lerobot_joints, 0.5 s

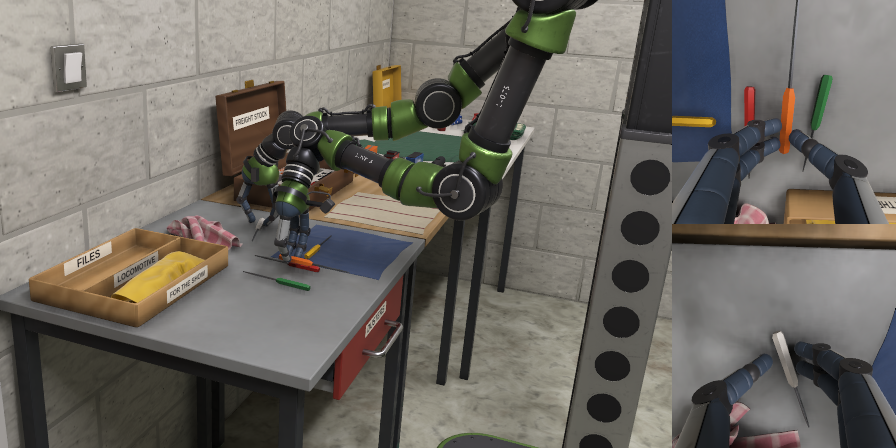R joints -17 37 45 -9 -44 -165, 717 -40 822, -1 0 -100, -99 -12 1, 24, tips 0 -21 146, 12 20 147, -12 20 147. L joints -11 9 92 -41 -104 -90, 521 205 850, 2 0 -100, 3 100 0, 7, tips 0 14 146, 12 -11 147, -12 -10 147. Torso joints 663. Base. Camera -34 1423 1381, 33 -88 -33, -93 -37 5
{"right_j1.pos": -16.9, "right_j2.pos": 37.3, "right_j3.pos": 45.2, "right_j4.pos": -9.2, "right_j5.pos": -43.6, "right_j6.pos": -165.4, "right_grip.pos": 19, "right_thumb_x.pos": 0.0, "right_thumb_y.pos": -21.4, "right_thumb_z.pos": 146.1, "right_index_x.pos": 11.5, "right_index_y.pos": 20.0, "right_index_z.pos": 147.1, "right_middle_x.pos": -11.5, "right_middle_y.pos": 20.2, "right_middle_z.pos": 146.8, "left_j1.pos": -11.4, "left_j2.pos": 9.4, "left_j3.pos": 92.4, "left_j4.pos": -41.1, "left_j5.pos": -104.4, "left_j6.pos": -89.7, "left_grip.pos": 6, "left_thumb_x.pos": 0.0, "left_thumb_y.pos": 13.8, "left_thumb_z.pos": 145.5, "left_index_x.pos": 11.5, "left_index_y.pos": -10.7, "left_index_z.pos": 147.3, "left_middle_x.pos": -11.5, "left_middle_y.pos": -10.4, "left_middle_z.pos": 147.3, "t1.pos": 663.4, "forward.pos": 0.0, "left.pos": 0.0, "turn_left.pos": 0.0}

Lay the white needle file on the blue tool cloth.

{"right_j1.pos": -16.9, "right_j2.pos": 37.9, "right_j3.pos": 42.9, "right_j4.pos": -9.5, "right_j5.pos": -41.9, "right_j6.pos": -165.1, "right_grip.pos": 10, "right_thumb_x.pos": 0.0, "right_thumb_y.pos": -15.3, "right_thumb_z.pos": 146.0, "right_index_x.pos": 11.5, "right_index_y.pos": 14.0, "right_index_z.pos": 147.1, "right_middle_x.pos": -11.5, "right_middle_y.pos": 15.2, "right_middle_z.pos": 146.8, "left_j1.pos": -13.2, "left_j2.pos": 5.2, "left_j3.pos": 100.3, "left_j4.pos": -39.3, "left_j5.pos": -95.1, "left_j6.pos": -106.7, "left_grip.pos": 0, "left_thumb_x.pos": 0.0, "left_thumb_y.pos": 7.4, "left_thumb_z.pos": 143.4, "left_index_x.pos": 11.5, "left_index_y.pos": -5.7, "left_index_z.pos": 145.1, "left_middle_x.pos": -11.5, "left_middle_y.pos": -4.9, "left_middle_z.pos": 145.4, "t1.pos": 663.3, "forward.pos": 0.1, "left.pos": 0.1, "turn_left.pos": 0.0}
